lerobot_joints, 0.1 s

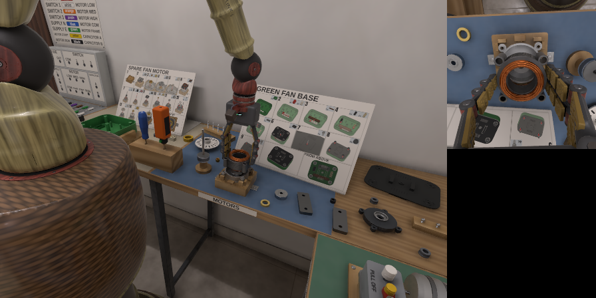R joints 42 14 42 97 1 27 -37, 396 -329 100, 0 1 -100, 11 99 1, 78. Torso joints 287. Base. Camera -242 -489 484, 83 28 -48, 33 -94 3
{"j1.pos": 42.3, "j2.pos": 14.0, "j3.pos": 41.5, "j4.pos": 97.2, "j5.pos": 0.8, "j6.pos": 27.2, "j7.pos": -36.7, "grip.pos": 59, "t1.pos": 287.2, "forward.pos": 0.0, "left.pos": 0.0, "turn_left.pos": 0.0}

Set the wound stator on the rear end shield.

{"j1.pos": 43.8, "j2.pos": 12.5, "j3.pos": 42.5, "j4.pos": 98.8, "j5.pos": 4.2, "j6.pos": 24.9, "j7.pos": -42.1, "grip.pos": 52, "t1.pos": 287.3, "forward.pos": 0.0, "left.pos": 0.0, "turn_left.pos": 0.0}
